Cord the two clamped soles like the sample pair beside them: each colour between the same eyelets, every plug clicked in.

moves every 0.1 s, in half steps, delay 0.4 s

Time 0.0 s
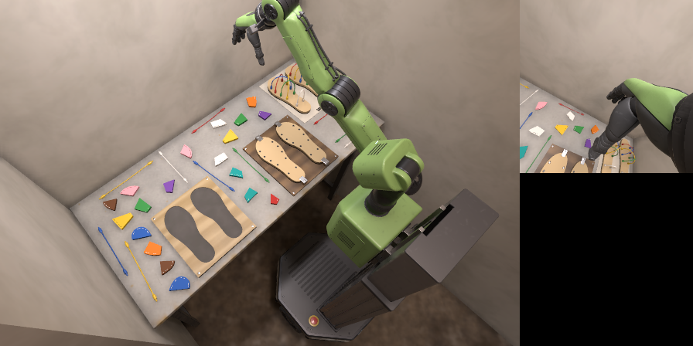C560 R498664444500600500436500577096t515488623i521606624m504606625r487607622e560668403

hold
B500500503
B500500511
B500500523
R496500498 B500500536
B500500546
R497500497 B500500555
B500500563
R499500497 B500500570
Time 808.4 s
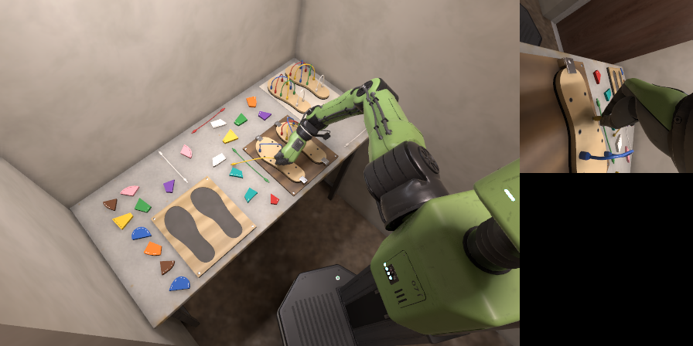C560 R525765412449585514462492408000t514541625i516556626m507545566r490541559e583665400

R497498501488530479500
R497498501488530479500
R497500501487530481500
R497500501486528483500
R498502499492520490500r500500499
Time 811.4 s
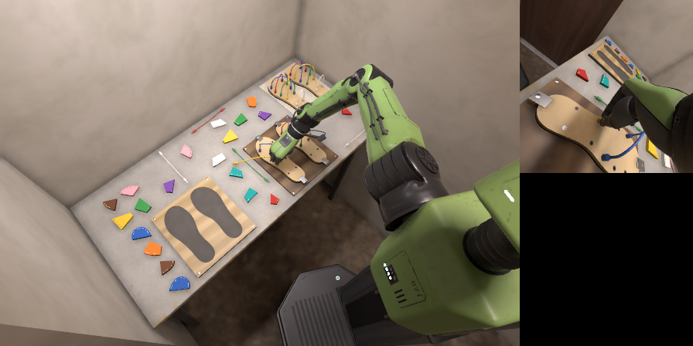C560 R525766412487599508424495435000t514541625i516555626m507545566r490542559e578659403

hold
R504506500500502500500
hold
R499502502
R495498502500498500500m500499501
R497498503t502505498i501493498m500499502r500500502
R497498501t501497499i500501499m500499505r500499505
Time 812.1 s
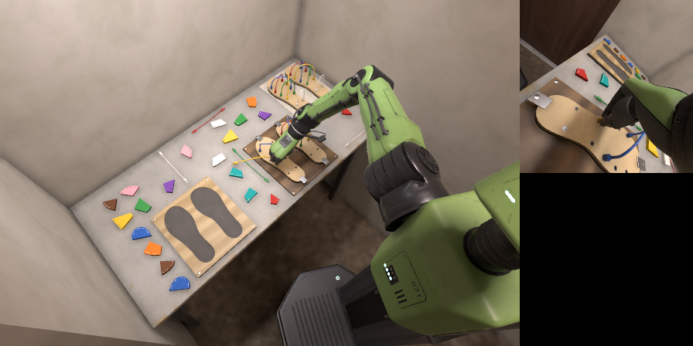C560 R525766412487599508423495436000t514541625i516555626m507545566r490542559e579659403

Rt501491499i499507499m500500506r500499506
Rt501491499i499508499m500500506r500499505
Rm500500502
Rm500500502
Rt500499500i500501500
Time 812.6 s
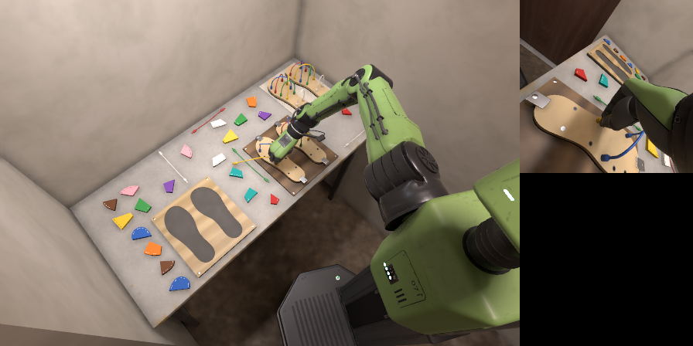C560 R525766412487599507424495436000t515538625i516557626m507543571r490541564e578658403

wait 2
R503498497500498500500
R508494493497496497500
R511488485492494494500
R516480481487490494500
R517468482481488493500
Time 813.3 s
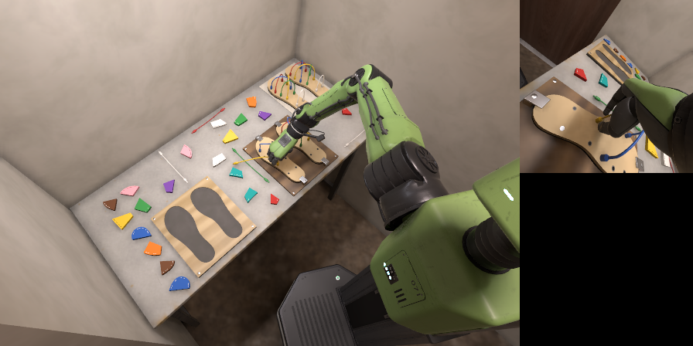C560 R525766413487599507424495435007t515531624i516563625m507544575r490540566e578658403

R514458484476486491500
R512458488477486494500
R509466491480488495500
R507474494488494497500
R503484497493496497500
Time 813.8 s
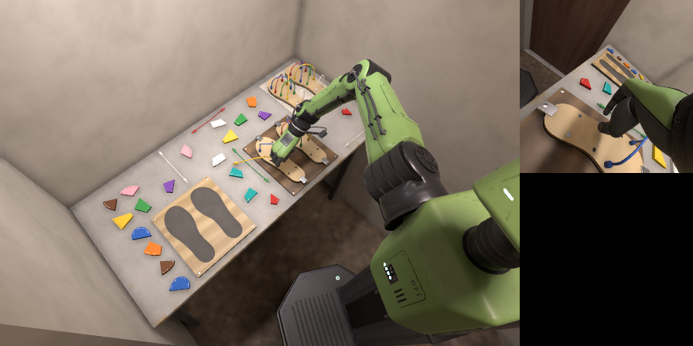C560 R528760408492600495429491430007t515531624i516563625m507544575r490540566e574653405

R503492499
hold
hold
hold
R476502489498508499500t500499500i500501500
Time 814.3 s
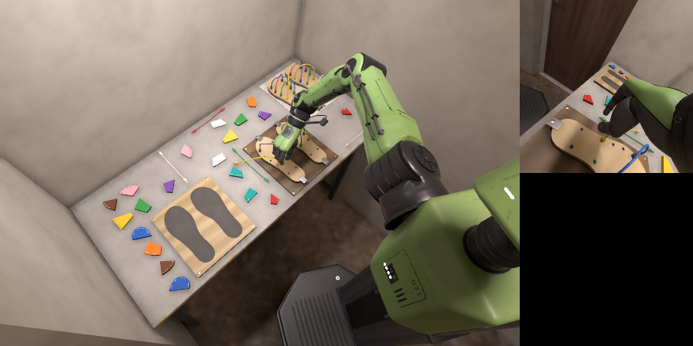C560 R530753406497598482434484426007t515531624i516563625m507544575r490540566e571651406

R451506477499518497500
R425508467498528495500
R410506461496536494500
R408502460496538494500
R415500461498538495500
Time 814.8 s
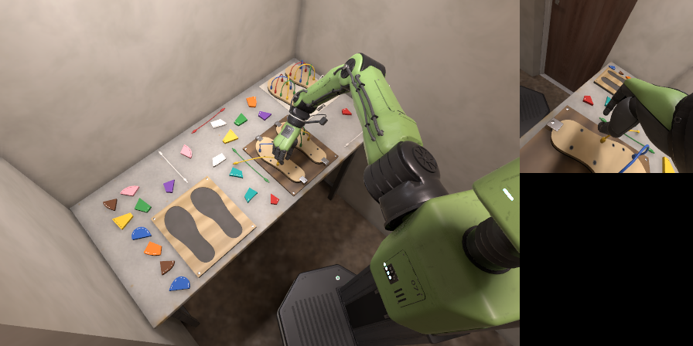C560 R527753405497598481431484429008t515531624i516563625m507544575r490540566e571652406

R425498463498538495500
R434496467498538495500
R445494472498538495500
R454494476498538495500
R463496481496538494500
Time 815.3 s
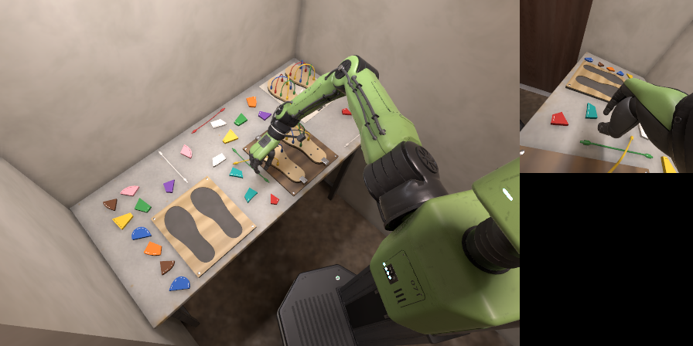C560 R505754395496598479412487455009t515530624i516563625m507544575r490540566e567653405

R470498484496538494500
R476498489497532497500
R485498493499524497500
R493498497501516498500
R496498498500510500500
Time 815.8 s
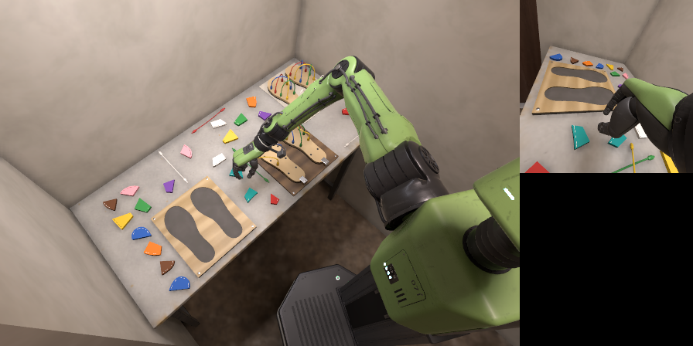C560 R492753388495597478401492489009t515530624i516563625m507544575r490540566e565653405

hold
R501500498500502500500
hold
hold
R500498500
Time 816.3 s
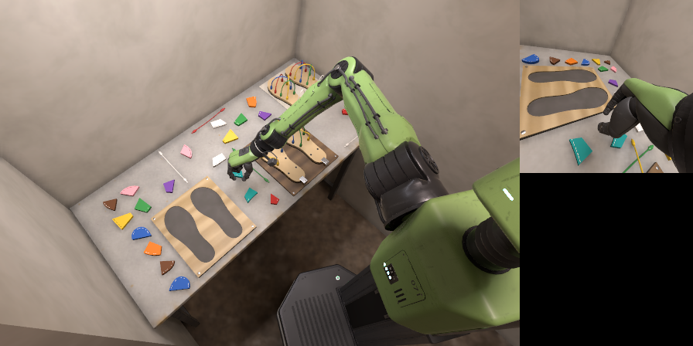C560 R489753387493597478400494507009t515530624i516563625m507544575r490540566e565654405

R500490500e497488501
R500474500e498474499
R500458500e497458501
R501446498e492446503
R503442499e488440503
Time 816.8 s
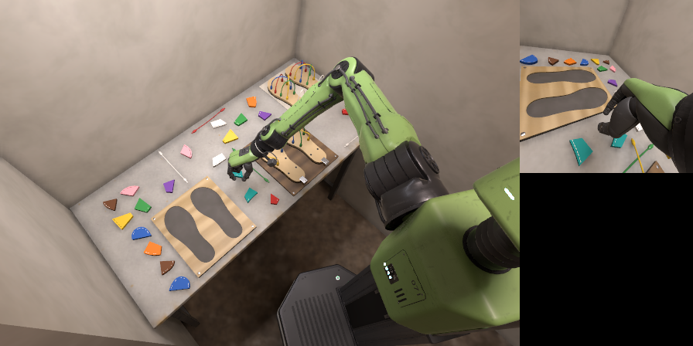C560 R489752387493597478400494507009t515530624i516563625m507544575r490540566e565653405

R503444499e490444502
R504452500e500454500
R504466500e514472498
R504482500e512488497
hold
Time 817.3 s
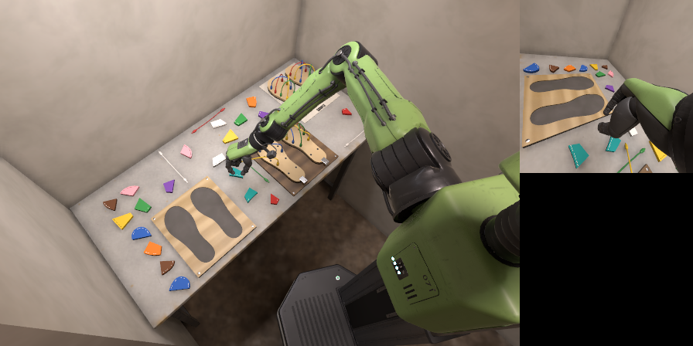C560 R488739387494597478400496506009t515530624i516563625m507544575r490540566e563639405

hold
hold
hold
B500500499
B500500492
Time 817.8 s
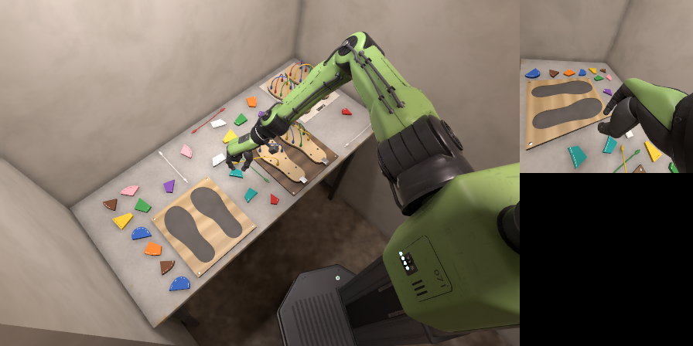C560 R489735387493597478400494507009t515530624i516563625m507544575r490540566e565636405

B500500478
R501500503 B500500462
B500500449
B500500439
R504500502 B500500431
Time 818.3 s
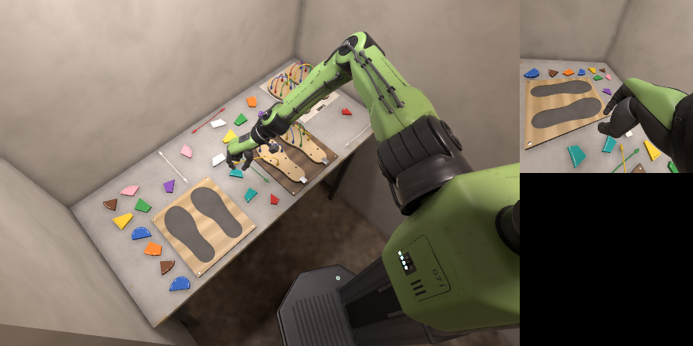C560 R491735389493597479401494509009t515530624i516563625m507544575r490540566e568636406

B500500427
B500500427
B500500430
B500500437
B500500447
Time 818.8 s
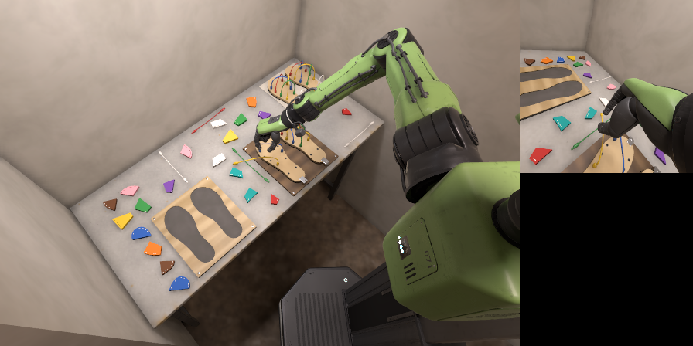C560 R518735411488597481405495532009t515530624i516563625m507544575r490540566e596636409

B500500459
R496498498 B500500474
B501500489
R495498497 B506500499
B517500502
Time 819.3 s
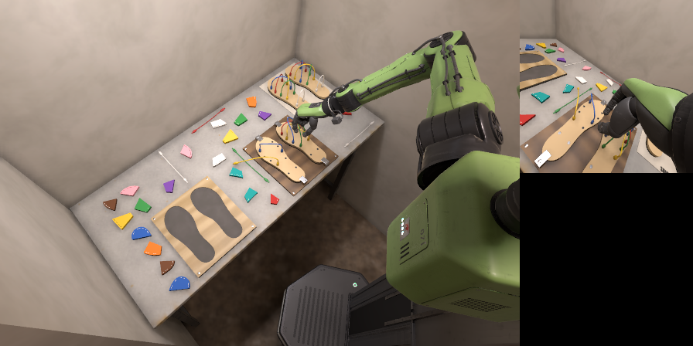C560 R548735425484597484414494552009t515530624i516563625m507544575r490540566e623636406

B529500501
B541500500
B550500500
R496502500 B558500501
B562500500
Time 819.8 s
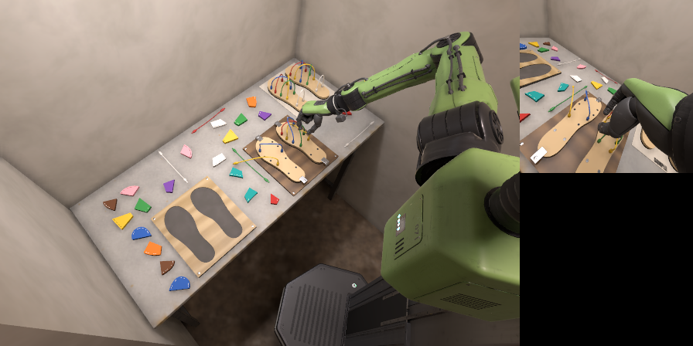C560 R544734427483597484416494553009t515530624i516563625m507544575r490540566e619636407

B565500500
B566500500
B564500500
B559500500
B552500500
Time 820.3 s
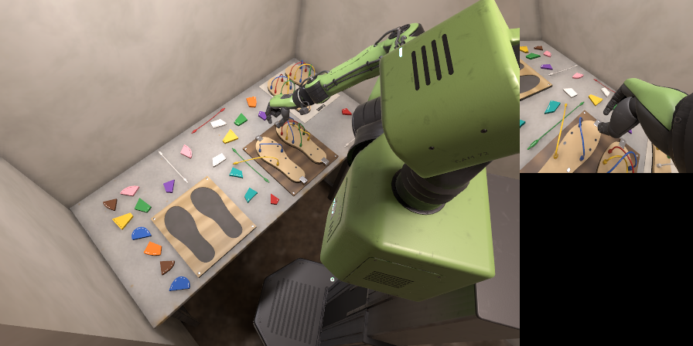C560 R514735436483597484415494553009t515530624i516563625m507544575r490540566e589636415

B544500500
B534500500
B522500500
B509500501
B501500509
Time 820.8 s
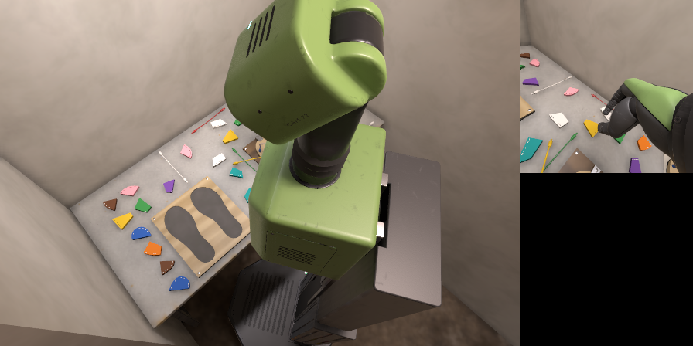C560 R484735444484597484415495553009t515530624i516563625m507544575r490540566e560636423

B499500526
B500500544
R492500498 B500500556
B500500558
B500500551
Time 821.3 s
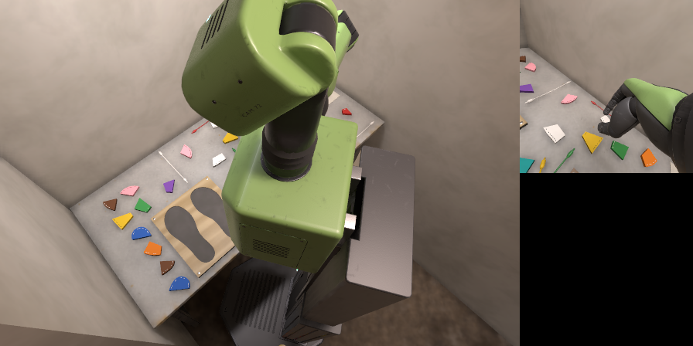C560 R476734443484597484414494550009t515530624i516563625m507544575r490540566e551636426

B500500536
B500500517
R505500503
hold
hold
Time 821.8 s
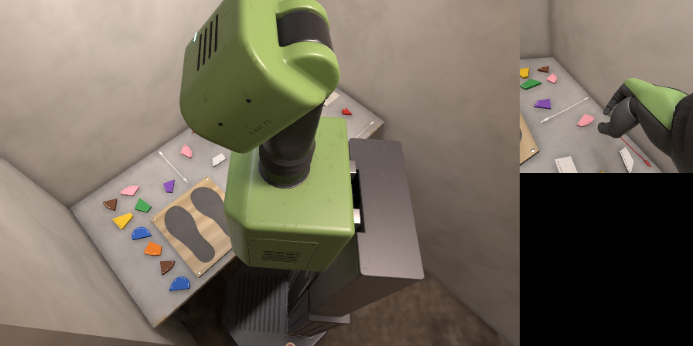C560 R449735431487597481406494534009t515530624i516563625m507544575r490540566e528636428

hold
hold
R509508495498508499500
R518518495497518497500
R527526490497528497500
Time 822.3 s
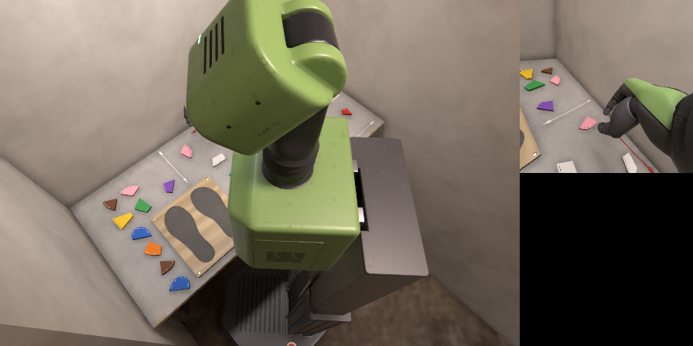C560 R449735431488597481406494533009t515530624i516563625m507544575r490540566e528636428

R531532486495534496500
R532532484495536496500
R534530485496536494500
R532528484496536494500
R531526486496536494500
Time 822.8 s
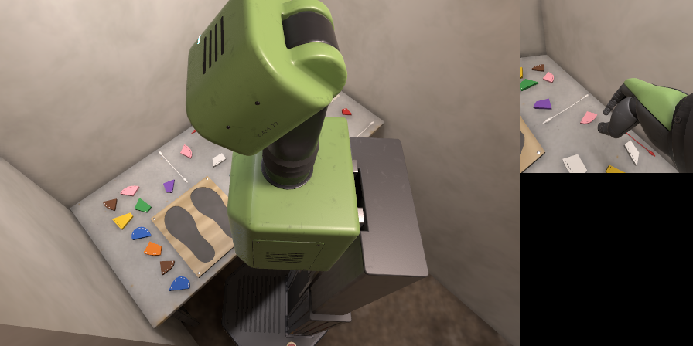C560 R454740429486597481413498550009t515530624i516563625m507544575r490540566e533641425

R531526486495538496500
R533524486495538496500
R533524486496536494500
R533524486496536494500
R535524487495536496500
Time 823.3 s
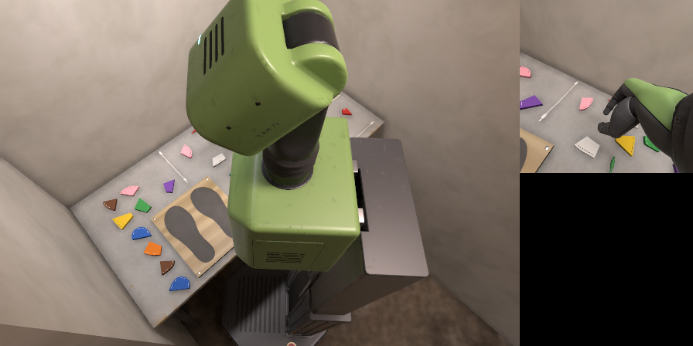C560 R463748426485597482435504576009t515530624i516563625m507544575r490540566e541651418

R535524487495536496500
R535524487496536494500
R535526486496536494500
R537528486495536496500
R538528485495536496500
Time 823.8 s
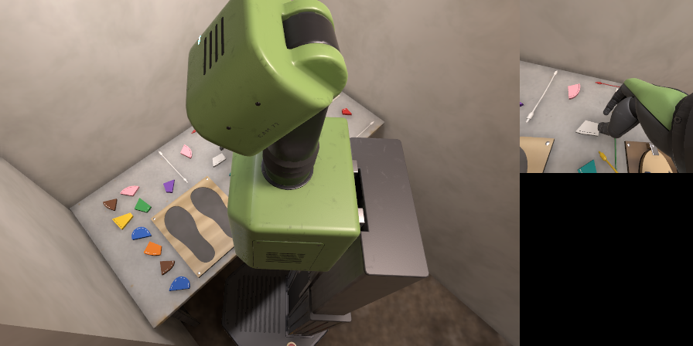C560 R472754422483597483465510593009t515530624i516563625m507544575r490540566e547659410

R538528485496536494500
R537528482496536494500
R532524484497530497500
R523518489497522497500
R514510493499512497500
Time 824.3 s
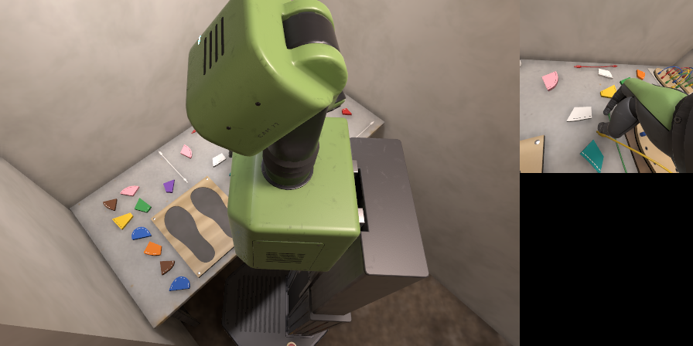C560 R481761419482597485498515599009t515530624i516563625m507544575r490540566e550667401

R506506496499506497500
R503502499
hold
hold
R500506500t500502500i500499500m500500499
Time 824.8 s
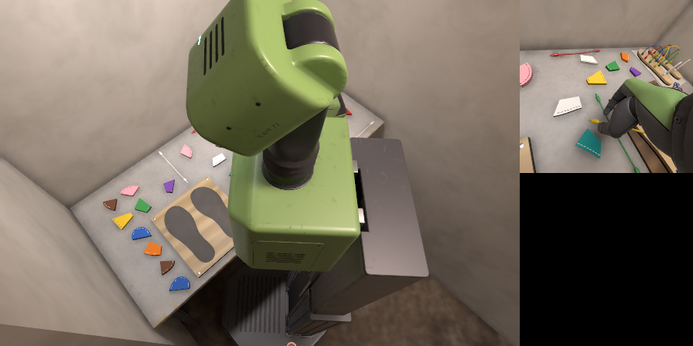C560 R487766416483598486516517597009t515530624i516563625m507544575r490540566e551671397

R500514500t500506499i500495499m500500498r500500498
R499516502t500502500i500499500m499500500r500500499
R499514502t500505499i500495499m500500499r500500499
R500508500500500500500t500498501i500502501m500500501r500500501
R500504500
R500502500
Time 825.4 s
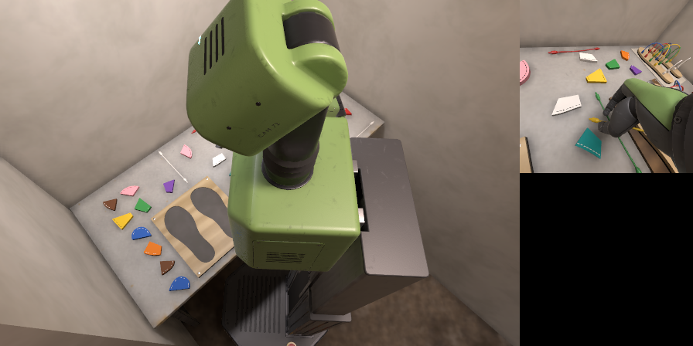C560 R487768416483598486517517597003t515534624i516560625m506544573r490540565e551673395

hold
Rt500499500
hold
hold
R502504501501500498500
R501510503
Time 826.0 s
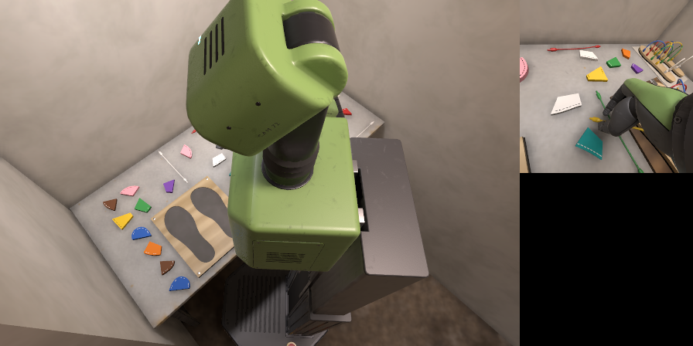C560 R487769416483597485517517597006t515531625i516562626m507544574r490540566e550673395

R500516500498498499500
R500516500
R501512498
R499508497
R498506499
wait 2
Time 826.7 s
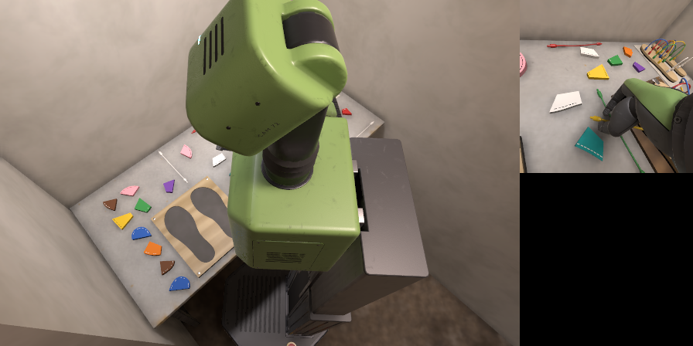C560 R487772417484598485516518597007t515531625i516562626m507544574r490540566e549675393

R501500498500500500500t500505500i500495500
Rt500506500
Ri500494500
Rt500505500i501494500
Rt500505500i501494500
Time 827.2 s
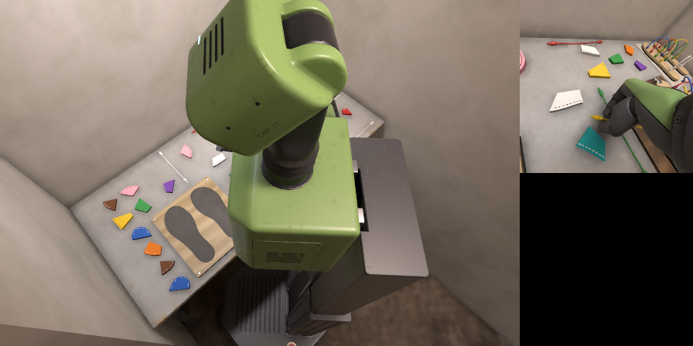C560 R487773417484597484516518597006t515532625i516562626m507544574r490540566e549676392

Rt500505500i501494499
Rt500505498i501494498
Rt500509497i501490497m500500498r500500498
Rm500500497r500500497
Rm500500497
